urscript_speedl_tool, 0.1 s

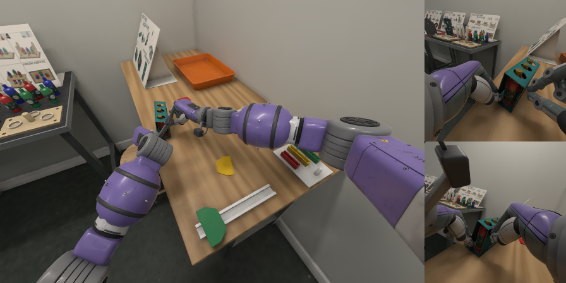R -147 388 451, -63 75 18, -49 -57 66, 0, tips 15 42 123, 18 54 125, 6 44 68, -10 41 60. L -215 442 428, 13 74 66, 94 12 -32, 0, tips 17 -36 125, 17 -50 125, 6 -44 63, -10 -43 56. Base. Head -11 48. Camera 1266, 0 74 67, 100 0 0

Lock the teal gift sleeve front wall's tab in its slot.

speedl(in_tool([0.000, 0.000, 0.000, 0.00, 0.00, 0.00]), a=5) # right
rq_move(254) # right
set_thumb([0.000, 0.000, 0.000]) # right
set_index([0.000, 0.000, 0.000]) # right
set_middle([0.000, 0.000, 0.000]) # right
set_ring([0.000, 0.000, 0.000]) # right
speedl(in_tool([-0.006, 0.003, 0.017, 0.00, 0.00, 0.00]), a=5) # left
rq_move(255) # left
set_thumb([-0.011, 0.006, -0.008]) # left
set_index([0.000, 0.000, 0.000]) # left
set_middle([0.000, 0.000, 0.000]) # left
set_ring([0.000, 0.000, 0.000]) # left
set_base([0.000, 0.000, 0.00])
set_head([0.00, 0.00])
